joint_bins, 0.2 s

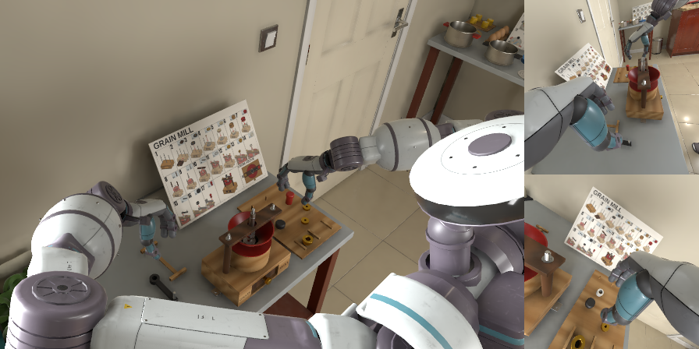R joints 89 74 -86 125 40 -57 66, 622 -311 934, 3 3 -100, 100 1 3, 64, tips 21 19 153, 33 104 154, 9 103 155. L joints 129 49 -128 97 -39 40 140, 678 161 1004, -27 -14 -95, -47 89 0, 56, tips 21 -20 153, 30 -97 155, 5 -96 155. Torso joints 497. Base. Camera -22 675 1992, 47 -59 -65, -72 -69 11

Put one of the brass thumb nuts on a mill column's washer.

122 130 128 122 121 129 135 101 128 131 128 128 122 128 128 122 128 128 128 128 128 128 128 128 120 128 128 128 128 128 128 128 128 128 128 128 128 128
